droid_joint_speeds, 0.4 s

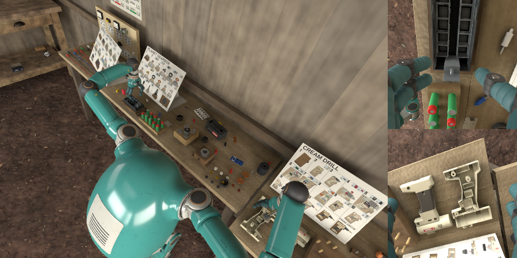R joints 119 138 -60 121 122 -112 -56, 257 -466 223, 0 0 -100, 27 96 0, 126, tips 0 -75 146, 12 74 147, -12 74 147. L joints 112 120 -83 92 -72 92 -3, 391 580 114, 0 -2 -100, 100 -1 0, 51, tips 0 36 146, 12 -32 147, -12 -32 147. Torso joints 356. Base. Camera -263 -408 1075, 55 41 -73, 68 -72 11

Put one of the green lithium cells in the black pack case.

[0.00, 0.00, 0.00, 0.00, 0.00, 0.00, 0.00, 0.00, 0.000, 0.000, 0.000, 0.000, 0.000, 0.000, 0.000, 0.000, 0.000, 0.08, -0.02, 0.12, 0.66, 0.02, -0.03, 0.71, 0.81, 0.000, -0.022, 0.000, 0.000, 0.017, 0.000, 0.000, 0.017, 0.000, 0.000, 0.000, 0.000, 0.000]
